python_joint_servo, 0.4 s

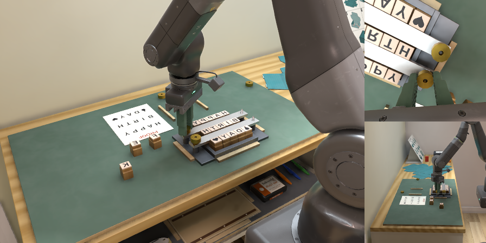R joints -17 37 102 0 41 165, 481 65 67, 0 0 -100, -54 84 0, 24. Torso joints 482. Base. Camera -143 423 528, 74 -42 -52, -51 -86 -3
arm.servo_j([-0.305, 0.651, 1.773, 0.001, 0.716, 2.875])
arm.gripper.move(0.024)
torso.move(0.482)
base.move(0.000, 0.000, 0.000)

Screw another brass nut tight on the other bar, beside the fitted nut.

arm.servo_j([-0.305, 0.652, 1.772, 0.001, 0.717, 2.916])
arm.gripper.move(0.039)
